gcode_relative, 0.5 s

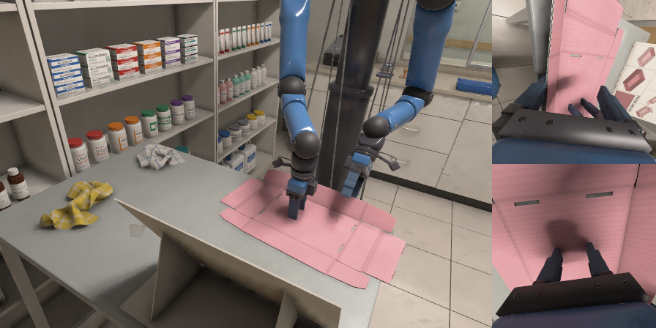R 477 27 835, 0 0 -100, -100 1 0, 47. L 396 157 892, 63 -5 -78, 78 -7 63, 94. Base. Camera 1242 257 1439, -76 -41 -50, -50 87 4

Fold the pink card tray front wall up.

T1 G91 G1 X0.0 Y0.0 Z0.0 A0.0 B0.0 C0.0 S47.0
T2 G91 G1 X20.0 Y-2.1 Z-4.4 A1.6 B17.3 C0.4 S94.0
